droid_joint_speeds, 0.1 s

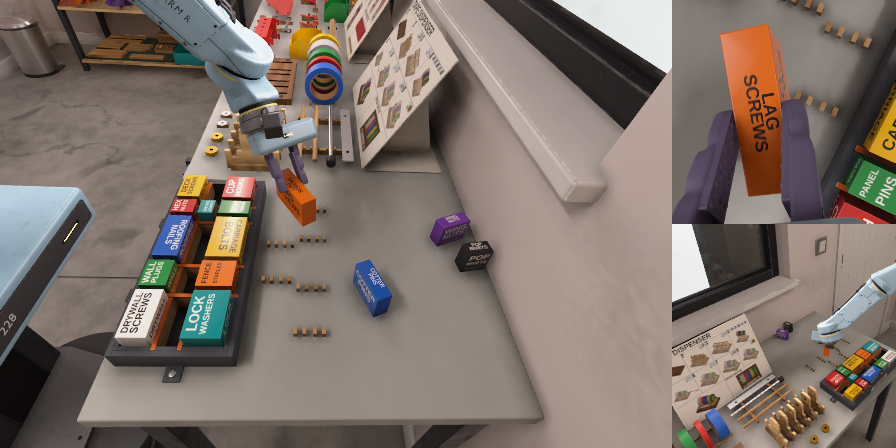R joints -12 39 21 105 -85 68 -66, 576 136 142, 35 -50 -79, -83 -56 -1, 26. Torso joints 518. Base. Camera 631 -298 510, 5 69 -73, 100 -2 6

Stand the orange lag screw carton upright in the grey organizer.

[0.02, -0.19, 0.19, 0.51, 0.30, 0.46, 0.74, 0.83, 0.001, 0.000, 0.000, 0.00]
